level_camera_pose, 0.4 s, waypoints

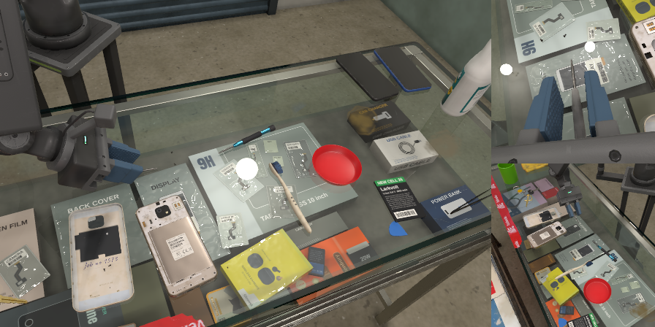R -136 514 382, 76 61 22, 29 -1 -96, 24. Camera 537, 8 79 61, 99 -10 0
R466629345576561522529499404024

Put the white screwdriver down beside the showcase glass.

R466629345576561523529499404017
